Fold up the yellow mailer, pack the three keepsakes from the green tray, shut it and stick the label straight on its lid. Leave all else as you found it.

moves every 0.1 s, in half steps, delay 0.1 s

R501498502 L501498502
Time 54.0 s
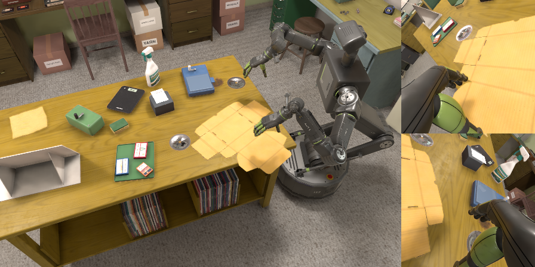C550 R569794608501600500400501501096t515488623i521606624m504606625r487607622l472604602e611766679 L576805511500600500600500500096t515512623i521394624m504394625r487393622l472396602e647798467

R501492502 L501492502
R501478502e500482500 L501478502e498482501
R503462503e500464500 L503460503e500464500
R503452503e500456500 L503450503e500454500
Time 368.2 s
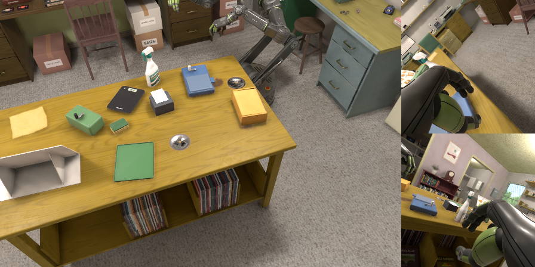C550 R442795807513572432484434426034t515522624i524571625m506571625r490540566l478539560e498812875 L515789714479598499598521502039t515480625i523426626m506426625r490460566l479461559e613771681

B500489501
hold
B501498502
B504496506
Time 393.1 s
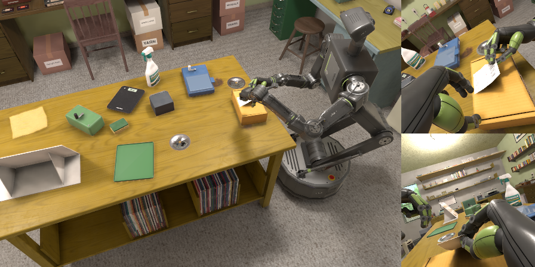C550 R567811591445526421423449537000t515541623i523549625m507553624r490543556l478542551e675842652 L558797557508599514545509411039t515480625i523426626m506426625r490460566l479461559e620778489

R508510503
hold
R501498502
hold
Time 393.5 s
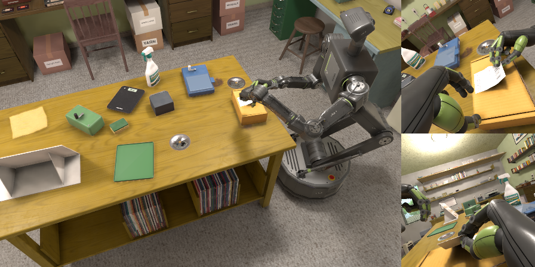C550 R569814591444524421423448538000t515541623i523549625m507553623r490543556l478542551e677842652 L558798557508599514545509411039t515480625i523426626m506426625r490460566l479461559e620778489

hold
hold
hold
R503496500
hold
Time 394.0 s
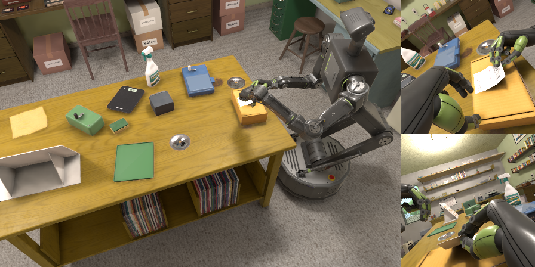C550 R569814591444525421423448538000t515541623i523549625m507553623r490543556l478542551e677842652 L558798557508599514545509411039t515480625i523426626m506426625r490460566l479461559e620778489

hold
R503498500
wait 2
L494506532497506500500
R501498502 L484516561496510498500
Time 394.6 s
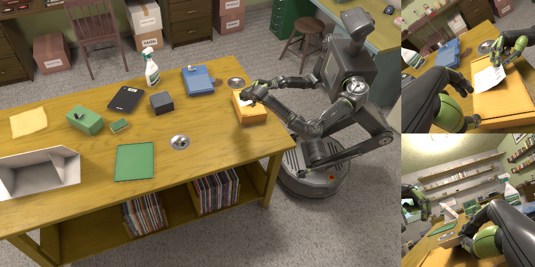C550 R569814591444525421423448538000t515541623i523549625m507553623r490543556l478542551e677842652 L558798558508599514544509411039t515480625i523426626m506426625r490460566l479461559e619778491

L481524572493512498500
L481528570493512498500
L484534564494512500500
L487540559494510500500
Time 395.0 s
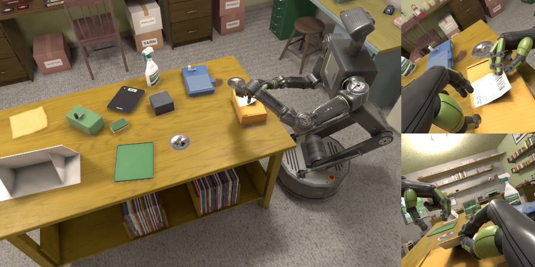C550 R569814591444524421423448538000t515541623i523549625m507553623r490543556l478542551e677842652 L553804573512599509536504407039t515480625i523426626m506426625r490460566l479461559e611778505

L491548553494510500500
L491554545496510498500e487510552
L495548525497508500500e494512532
L499534508e501512510
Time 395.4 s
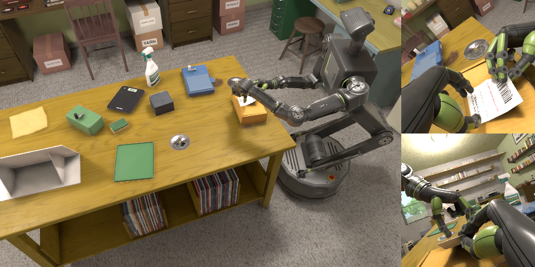C550 R569814591444524421423448538000t515541623i523549625m507553623r490543556l478542551e677842652 L551814582514599505529500404039t515480625i523426626m506426625r490460566l479461559e608780514

L503520500
L502508499
hold
Ri498494498m499496498 Lm500498501
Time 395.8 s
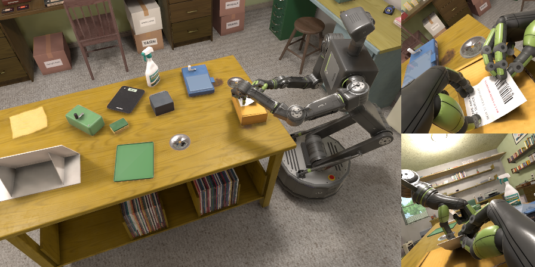C550 R569814591444525421423448538000t514541623i523548625m507553624r490543556l478542551e677842652 L550818583513599504528501404038t515480625i523426626m506427625r490460566l479461559e608781516

hold
hold
Rt502505498i499495498m500497498 Lm500497502
Rt501502499i500498499m500499499
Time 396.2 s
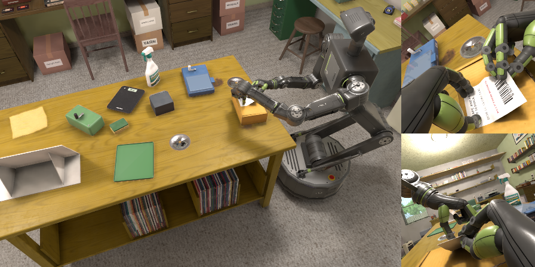C550 R569814591444524421423448538000t514541623i523548625m506553624r490543556l478542551e677842652 L550818584513599504528501404039t515481625i523426626m506428624r490460566l479461559e608782516

Rt500499500i500501500m500501500 Lm500496502
Rt500497500i500504500m500503500
Rt500495500i500507501m500505500
Rt501485501i500517501m500513501r500498503l500498504 Lm500495502
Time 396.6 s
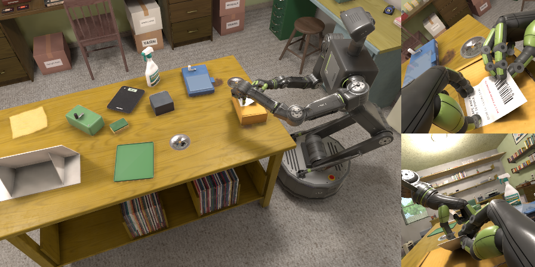C550 R569814591444524421423448538000t514540623i523550625m506555624r490543556l478542551e677842652 L550818583513599505528501404039t515480625i523426626m507428625r490460566l479461559e608782516

Rt502482501m500510501r500499503l500499503 Lt500500499
Rt503482501i500511499m500507501r500498507l501498506 L503506497m500494502
Rt504487501r500500504 L503506497499498498500
Rt505491501i500502500r500500504l500500503
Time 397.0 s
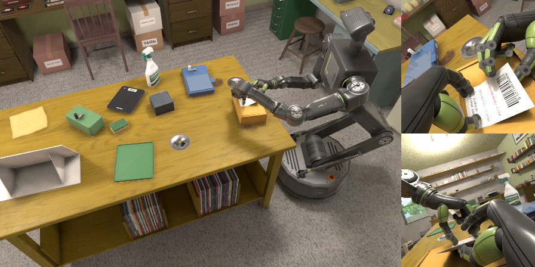C550 R569814591444525421423448538027t513525624i523566626m506566625r490541560l478540555e677842652 L550818584513599505527501404038t515480624i523426626m507428625r490460566l479461559e608782516

Rr500500502l500500502 Lt500500501m499494503
R510498502t504497500r500500502l500500502
R519498507t501501500
R530496511t500503500r500499501 Lm499495502
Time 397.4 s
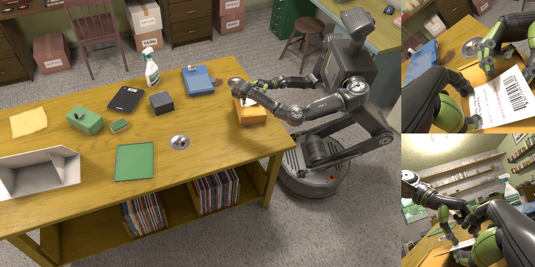C550 R570814591444524421423448538036t517516624i523568626m506567625r490541564l478539559e678842653 L550818583513599505528501404040t515481625i523426626m506426626r490460566l479461559e608782515

R537494515t499505500r500499501
R544482536t499505500
R546466558t498505500r500500501
R534450576t498504500
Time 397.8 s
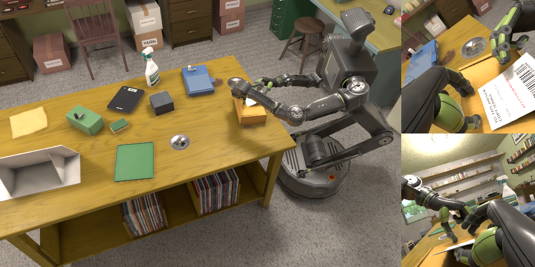C550 R579811597444525421423448538031t517521624i523568626m506567625r490540565l478539559e686841660 L550818583513599505528501404040t515480625i523426626m506425626r490460566l479461559e608782515

R518442582t499504500
R508448570t499503500 Lm500496501
R502460548e489478560 L500508497
R500476524 L500508497
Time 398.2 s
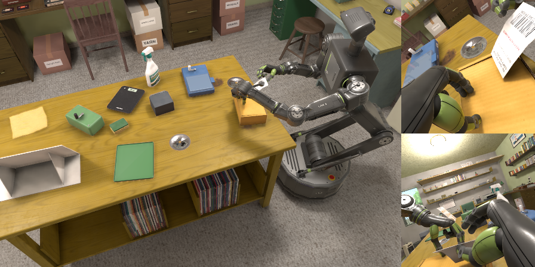C550 R582800613445525420423448537027t515526624i523568626m506567625r490540566l478539559e685836677 L550818584513599505528501404040t515480625i523426626m506425625r490460566l479461559e608782515

hold
Rt500499500 Lm500496502
hold
R500500500
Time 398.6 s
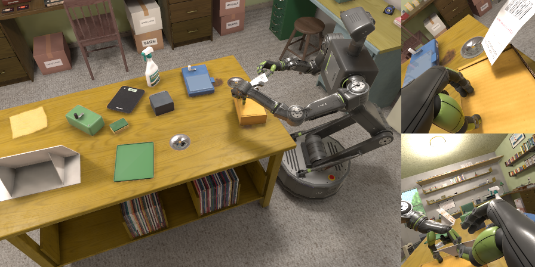C550 R582798615445524420423448537026t515526624i523568626m506567625r490540566l478539559e684836678 L550818584513599505528501404040t515480625i523426626m506425625r490460566l479461559e608782515

Rt500499500 Lm500496502
hold
Rt500499500
L502506496
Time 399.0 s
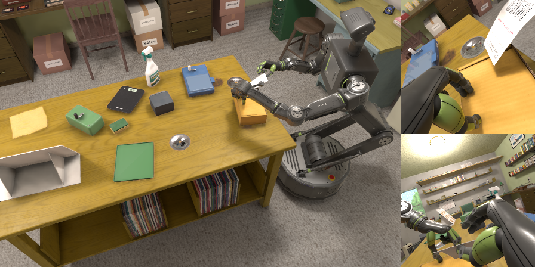C550 R582798615445524420423448538028t515525624i523568626m506567625r490540566l478539559e685836678 L550818584513599505528501404039t515480625i523426626m506426625r490460566l479461559e608782515

R496498493 L507480481498490501500
R490494482502500499500 L514444456501478504500m500497502
R481490469503502495500 L519426430504470507500m500502500
R476488457503502492500t501500500 L522436412505468509500m500504499
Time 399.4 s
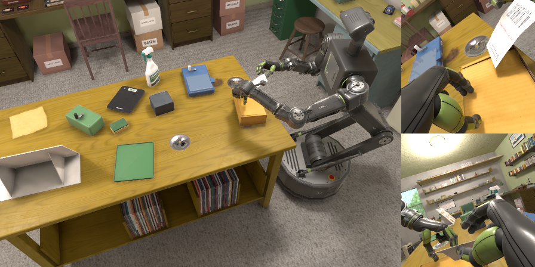C550 R581798614445525421423448537028t515524624i523568626m506567625r490540566l478539559e683836676 L551813579511599506536502407041t515480625i523426626m506422627r490460566l479461559e610781509

R471488451504502489500 L522454412504470507500
R469490453504502489500 L518470426502478506500m500502499e540490430
R469492455502500490500 L509484455501486504500e525492459
R469492458502500490500 L504494483e511494482
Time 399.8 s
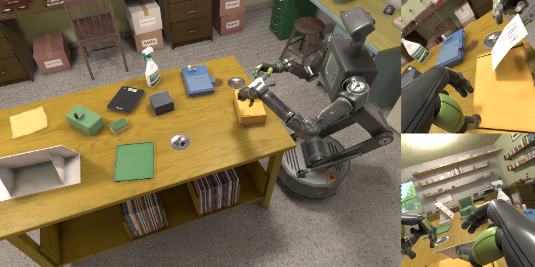C550 R574796604446531422420453537028t515524624i523568626m506567625r490540566l478539559e671839666 L555803562502600510555507416039t515480625i523426626m506426626r490460566l479461559e620779490

R468494457503502492500e443496465 Le500498497
R466498458503502492500e441488478
R466506461504500489500e447484488
R468514467504500489500e454484495
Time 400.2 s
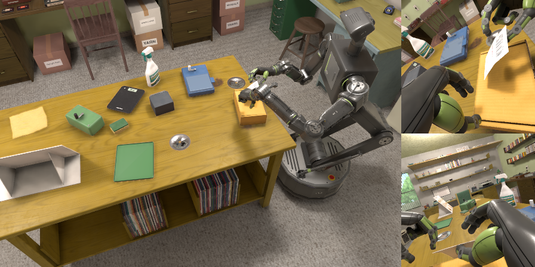C550 R566797593448538423417459537028t515524624i523568626m506567625r490540566l478539559e656837657 L555802559502600510557507418039t515480625i523426626m506426626r490460566l479461559e621778488

R479516479502502493500e470488505
R492516494e489494512
R500514503e502498511
R503512503
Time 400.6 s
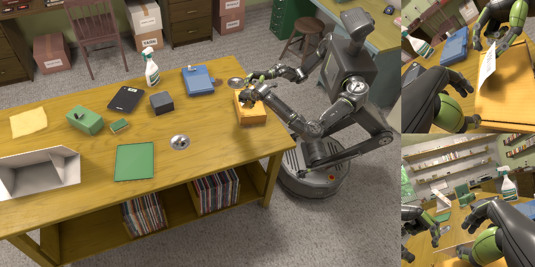C550 R562800589449541424415462537028t515524624i523568626m506567625r490540566l478539559e652836658 L555802559502600510557507418039t515480625i523426626m506426626r490460566l479461559e621778488

R510516502t499500500
R518522503500500497500
R524526503500500494500
R522528504
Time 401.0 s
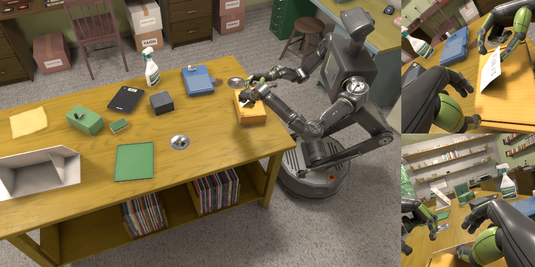C550 R564804589449541424415463537028t515524624i523568626m506567625r490540566l478539559e656837659 L556802559502600510557507418039t515480625i523426626m506426626r490460566l479461559e621778488

R518530503502500496500
R514530504500500494500
R513530502
R510530502500500497500t500501499
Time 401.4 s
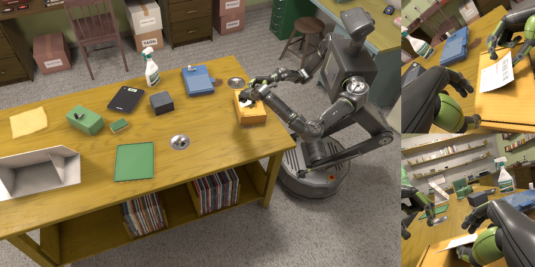C550 R568812590451544425413466536028t515524624i523568626m506567625r490540566l478539559e663839660 L556802559502600510557507418039t515480625i523426626m506426626r490460566l479461559e621778488

R507518502500500497500
R504506502
hold
hold
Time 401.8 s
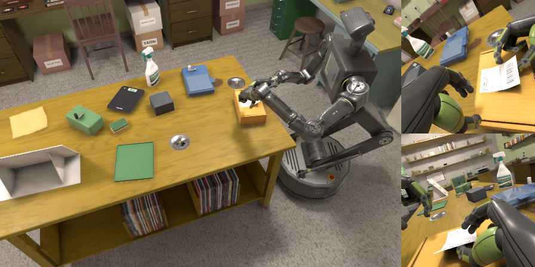C550 R569816590452545425413467536028t515525624i523568626m506567625r490540566l478539559e665839660 L556802559502600510557507418039t515480625i523426626m506426626r490460566l479461559e621778488

Rt501500501 L502504536499500498500
L500512569496500498500
L500522582495500497500
L500530577495500497500
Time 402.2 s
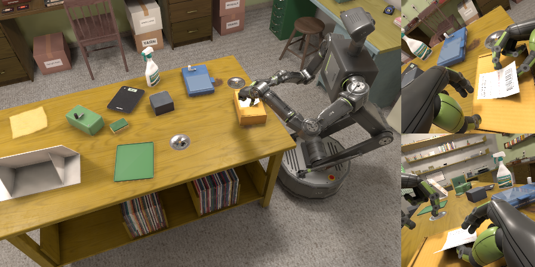C550 R569816590452545425413467536028t515525624i523568626m506567625r490540566l478539559e665839660 L555804566503600509557506418039t515480625i523426626m506426626r490460566l479461559e618778492

L503544567495500497500
L503552553496500498500
Rt499500500 L504546529497500500500
L502534509
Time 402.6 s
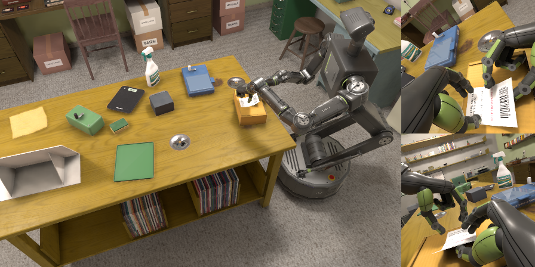C550 R569816590452545425413467536028t516525625i523568626m506567625r490540566l478539559e665839660 L555814581506600505557501418039t515480625i523426626m506426626r490460566l479461559e613782503

L502522499500500500500
L502512499
hold
Lm500499500
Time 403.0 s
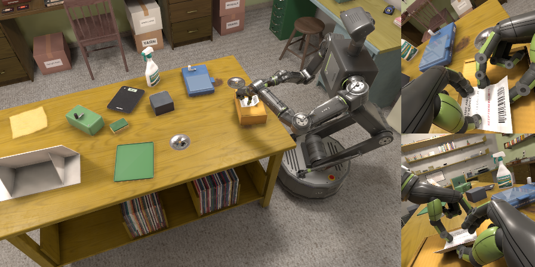C550 R569816590452545425413467536028t514525625i523568626m506567625r490540566l478539559e665839660 L555818582505600504557500418039t516481625i523426626m506427625r490460566l479461559e613784504

hold
Rt502499500 Lt499499499
hold
Lm500498501
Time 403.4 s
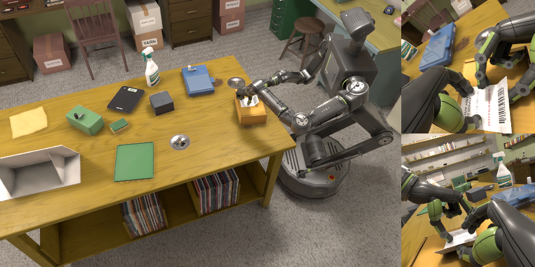C550 R569816590452545425413467536028t514525625i523568626m506567625r490540566l478539559e665839660 L555818582506600504557500418039t516481625i523426626m506427625r490460566l479461559e613784504

R504500502502500493500t501501500
R508502501501500486500t500502500
R511500501501500486500 Lt500500501
R510500502502500485500e484494509 Lm500497502
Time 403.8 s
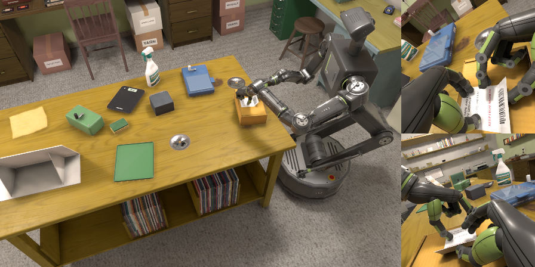C550 R570816590454547425411472536028t516525625i523568626m506567625r490540566l478539559e664839660 L555819582505600505557501418038t515480624i523426626m506427624r490460566l479461559e613784504

R510502502502500485500
R508502501501500486500 Lm500496502
R507500499
R503498500500498497500 Lt500501500
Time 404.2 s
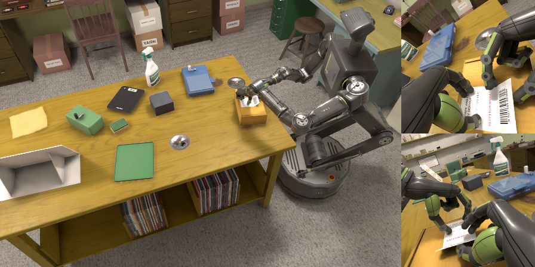C550 R572817590460554426409482536027t516526625i523568626m506567625r490540566l478539559e661838661 L555819582505600505557501418038t515480625i523426626m506427625r490460566l479461559e613784504

hold
hold
R514466519 Lm500495503
R526436539
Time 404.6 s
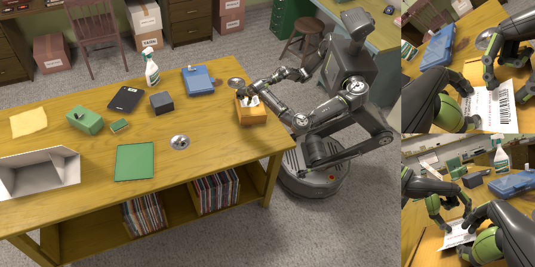C550 R572817590461554425408482535027t516526625i523568626m506567625r490540566l478539559e660838661 L555819582505600505557501418039t515481625i523426626m506427625r490460566l479461559e613784504

R523430554
R514440565 Lm500494502
R508448573
R506456577e495470568
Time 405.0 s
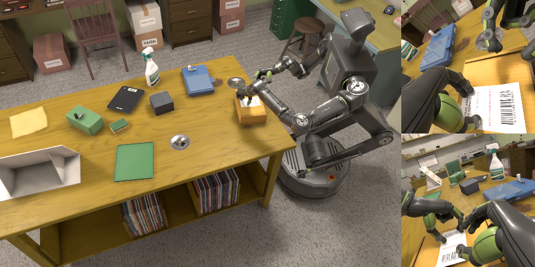C550 R576803601461554425408482535027t516526625i523568626m506567625r490540566l478539559e657834669 L555818582505600505557501418039t515481625i523426626m506427626r490460566l479461559e613784504

R503464574e504470568
R501476562e510474555
R502486536e509484532 Lm500494502
hold
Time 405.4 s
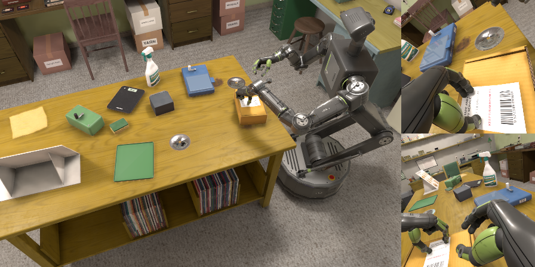C550 R577796617461554425408482535027t516526625i523568626m506567625r490540566l478539559e657828683 L555818582505600505557501418039t515481625i523426626m506427625r490460566l479461559e613784504

hold
hold
hold
hold
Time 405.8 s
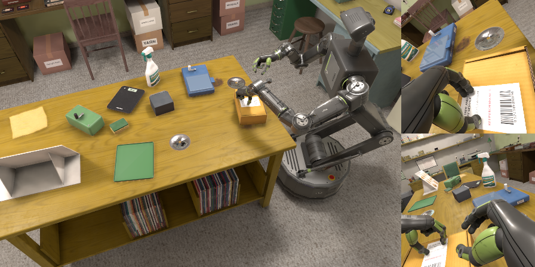C550 R577795618461554425408482535027t516526625i523568626m506567625r490540566l478539559e657827684 L555818582505600505557501418040t515481625i523426626m506426625r490460566l479461559e613784504

R500500500
R499500498
hold
Lm500494501
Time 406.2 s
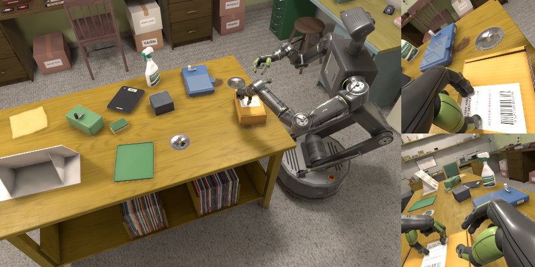C550 R576796618461554425408482535027t516526625i523568626m506567625r490540566l478539559e657827684 L555818582505600505557501418040t515481625i523426626m506426625r490460566l479461559e613784504

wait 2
L503504497
L506488498
L510474499m500496502
L517474501500508497500m500501501e499486496
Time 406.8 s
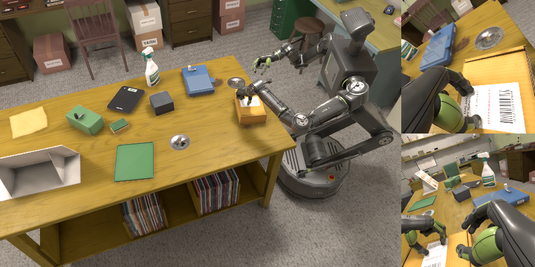C550 R576796618461554425408482535027t516526625i523568626m506567625r490540566l478539559e657827684 L555818582505600504557500418042t515481625i523426626m506422626r490460566l479461559e613784504

L524488500502516496500m500504499e500492494
L525496502502518496500m500505499
L524500500502516496500m500503499
L517510501503510497500
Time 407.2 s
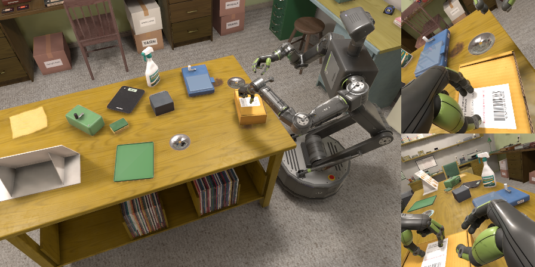C550 R576796618461554425408482535027t516526625i523568626m506567625r490540566l478539559e657828684 L559815582508600504549500413041t515481625i523426626m506424626r490460566l479461559e613782503

L510520499502504499500
L504518499
L503510500
L506488500
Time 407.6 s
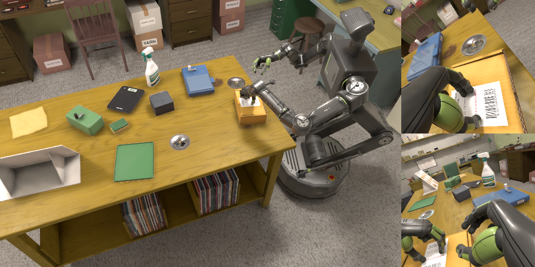C550 R576796618461554425408482535027t516526625i523568626m506567625r490540566l478539559e657827684 L562818583509599505545500411040t515481625i523426626m506426625r490460566l479461559e614785502

L513474499500502500500
L534476502500516500500
L555492505500526500500
L544510504500520500500
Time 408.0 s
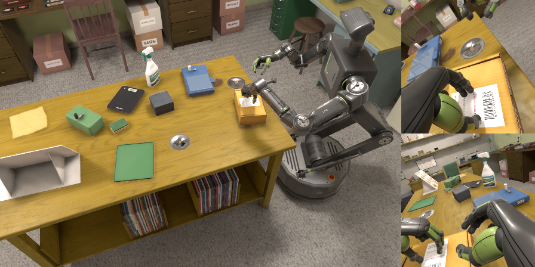C550 R576796618461554425408482535027t516526625i523568626m506567625r490540566l478539559e657827684 L565815583510599504540500408040t515481625i523426626m506425626r490460566l479461559e614783501

L518520500
L504520499
L503514500
hold
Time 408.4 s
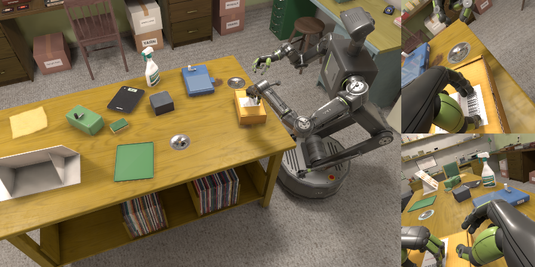C550 R576796618461554425408482535027t516526625i523568626m506567625r490540566l478539559e657827684 L570819584510599504532500405040t515481625i523426626m506426625r490460566l479461559e615786500

Lt500499500
L502504499
hold
Lt501499499
hold
L502496499
L499460487501496502500
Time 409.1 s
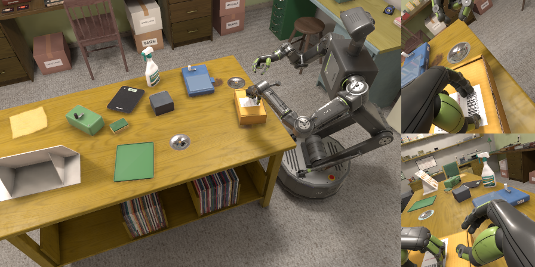C550 R576796618461554425408482535027t516526625i523568626m506567625r490540566l478539559e657827684 L571819584510599504532500405039t515480624i523426626m506426625r490460566l479461559e615786500

L496418474503494503500t500500501
L492404454501492504500e502450472
L487412437501492504500e511454461
L480430419503492503500e520468456
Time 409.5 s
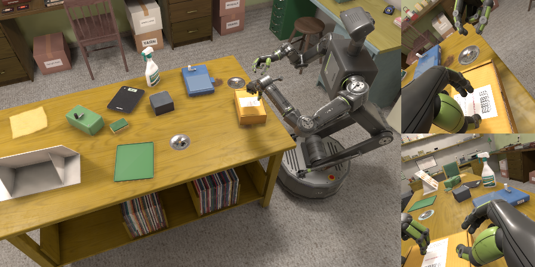C550 R576796618461554425408482535027t516526625i523568626m506567625r490540566l478539559e658827684 L568801575506600505537503407039t515480625i523426626m506425626r490460566l479461559e617777494

L479446412503492503500e524476455
L482464428503494503500
L490478453501496502500
L494490478
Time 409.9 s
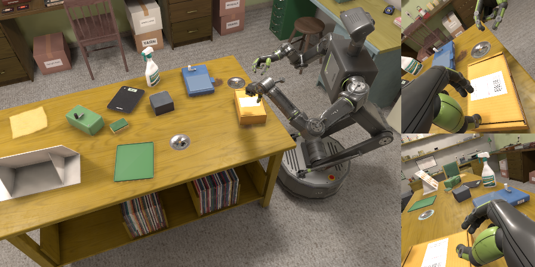C550 R576796618461554425408482535027t516526625i523568626m506567625r490540566l478539559e657828684 L565793560504600508541505409039t515480625i523426626m506425626r490460566l479461559e621774487

hold
hold
hold
hold
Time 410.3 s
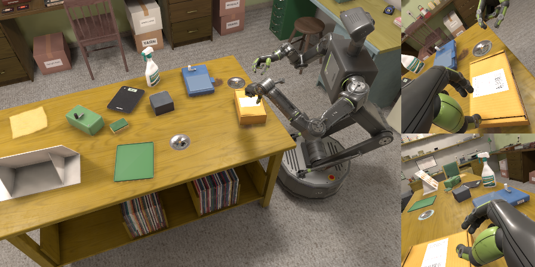C550 R576796618461554425408482535027t516526625i523568626m506567625r490540566l478539559e657828684 L564792559504600508541505409039t515480625i523426626m506425626r490460566l479461559e621774486

L503498500
hold
L504498499
hold
L503498500
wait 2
R501492507t499489500i500512500m500512501 L505494490t500511500i500489500m500490500
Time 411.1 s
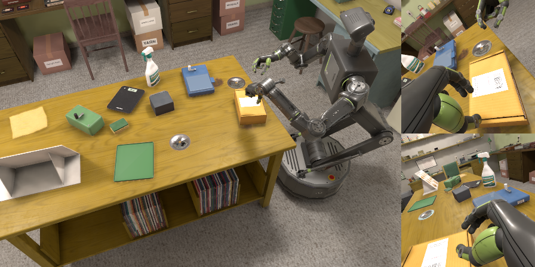C550 R576796618461554425408482535027t516526625i523568626m506567625r490540566l478539559e657828684 L565792558504600508541505409039t515480625i523426626m506425626r490460566l479461559e621774486

R500484516t499477500i500523500m500523501 L508488482t500517500i500483500m500484500
R502480517m500522500 L510486478
R502480517 L510486478
R500480518 L509486476
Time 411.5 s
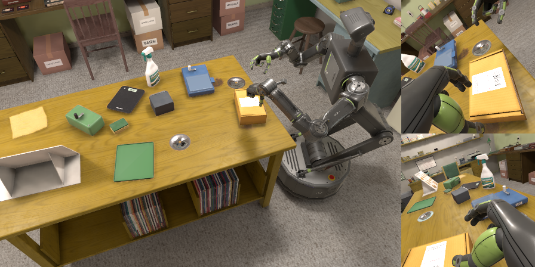C550 R576792622461554425408482535071t514504625i523590626m506590625r490540566l478539559e656825687 L566790554504600508541505409071t515496625i523410626m506410626r490460566l479461559e624773483

R500482518m500501500 L509486476
R499482517 L510486478
R500482516 L510488481
L505492488
